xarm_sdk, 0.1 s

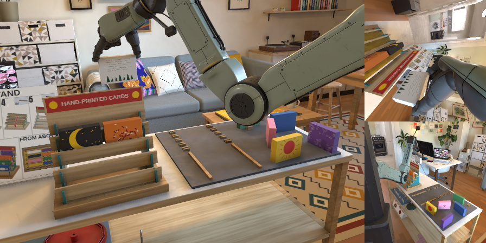R 718 -368 365, 30 -64 -71, 90 43 0, 72, tips 19 -6 149, 20 117 151, 8 54 75, -14 52 67. Base. Camera 463 467 469, 8 -93 -35, -100 -7 -4
arm.set_servo_cartesian([718.3, -368.0, 364.5, 179.9, 44.7, 115.2])
arm.set_gripper_position(533)
arm.move_thumb(18.5, -5.8, 149.3)
arm.move_index(19.7, 116.8, 150.5)
arm.move_middle(8.0, 54.3, 75.4)
arm.move_ring(-14.3, 51.7, 66.9)
base.move(0.0, 0.0, 0.0)

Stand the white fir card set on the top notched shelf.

arm.set_servo_cartesian([754.6, -332.7, 377.4, 179.6, 44.9, 115.2])
arm.set_gripper_position(422)
arm.move_thumb(18.4, 22.7, 152.4)
arm.move_index(20.2, 89.0, 153.0)
arm.move_middle(8.1, 54.3, 75.3)
arm.move_ring(-14.3, 51.7, 66.8)
base.move(-0.2, 0.0, 0.0)
